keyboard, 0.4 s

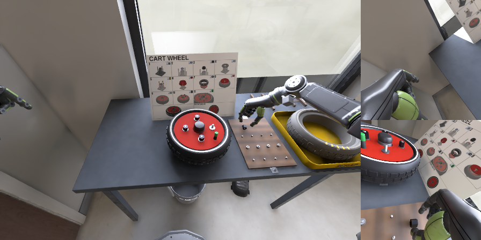R 299 472 460, -12 98 -18, -83 0 55, 19, tips 15 23 124, 15 70 126, 6 44 74, -10 40 66, -22 39 59. L -436 270 269, 0 100 -1, 7 -1 -100, 72, tips 16 12 123, 15 -105 124, 6 -44 74, -10 -40 66, -21 -39 59. Base. Head -4 45. Camera 521, 0 71 71, 100 0 0

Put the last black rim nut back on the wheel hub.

R> r2 w1 q16 x1 L> x1
